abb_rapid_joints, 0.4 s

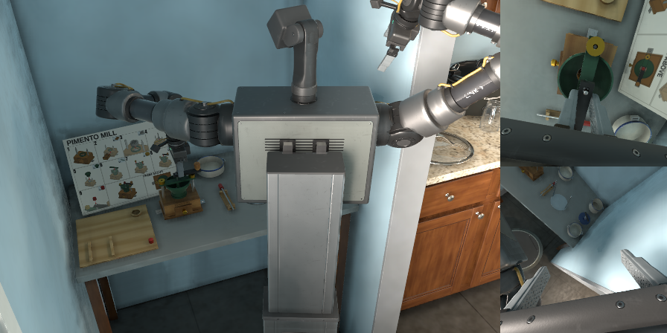R joints 32 138 50 135 -43 62 118, 217 -225 714, 52 20 -83, 85 -22 48, 110. L joints 84 62 -107 107 -70 -9 66, 431 439 164, 0 0 -100, 92 39 0, 19. Torso joints 899. Base. Camera -1101 55 1201, 83 6 -55, 6 -100 -3
T_ROB_R: MoveAbsJ [31.8,138.3,50.5,135.3,-43.1,61.9,118.1], vmax, fine, tool0;
T_ROB_R: g_MoveTo 110.0;
T_ROB_L: MoveAbsJ [83.8,62.5,-106.5,106.8,-70.0,-9.0,65.9], vmax, fine, tool0;
T_ROB_L: g_MoveTo 19.0;
Set_torso [898.7];
Set_base [0.0,0.0,0.0];

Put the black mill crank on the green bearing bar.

T_ROB_L: MoveAbsJ [83.6,62.9,-106.4,106.9,-69.4,-9.0,65.5], vmax, fine, tool0;
T_ROB_L: g_MoveTo 39.0;
Set_base [-0.1,0.0,0.0];
